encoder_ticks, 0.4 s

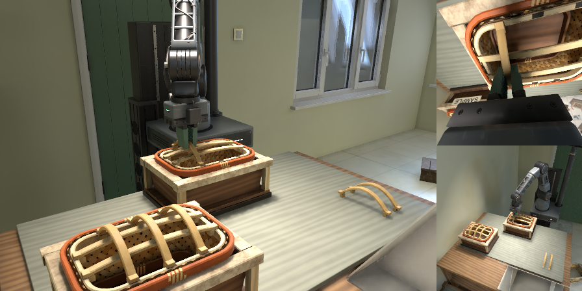R joints 31 14 118 0 47 -32, 391 -197 179, 1 0 -100, 0 100 0, 11. Torso joints 508. Base. Camera 1131 -599 455, -79 53 -32, 56 83 0
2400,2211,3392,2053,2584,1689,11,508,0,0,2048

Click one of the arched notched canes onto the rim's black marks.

2402,2200,3399,2063,2576,1680,0,508,0,0,2048
